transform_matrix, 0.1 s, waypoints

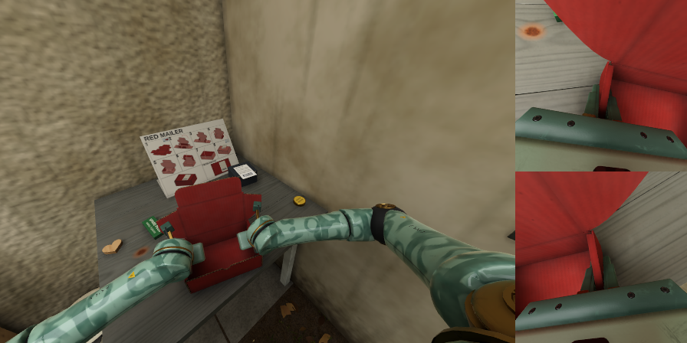R 508 -181 27, 58 -6 -81, -9 -100 0, 9. L 526 29 31, 56 -5 -83, -8 -100 0, 9. Base. Head -26 34. Camera 158 -38 557, 75 -36 -55, -43 -90 0
right matrix: 0.809 -0.092 0.581 0.508 -0.073 -0.996 -0.055 -0.181 0.584 0.002 -0.812 0.027; gripper: 0.009
left matrix: 0.827 -0.080 0.556 0.526 -0.066 -0.997 -0.045 0.029 0.558 0.001 -0.830 0.031; gripper: 0.009
base: 0.000 0.000 0.000
head: -0.448 0.588

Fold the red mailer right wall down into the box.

right matrix: 0.806 -0.109 0.582 0.510 -0.084 -0.994 -0.071 -0.182 0.586 0.008 -0.810 0.013; gripper: 0.019
left matrix: 0.831 -0.087 0.549 0.527 -0.075 -0.996 -0.044 0.029 0.551 -0.005 -0.835 0.031; gripper: 0.000
head: -0.445 0.589
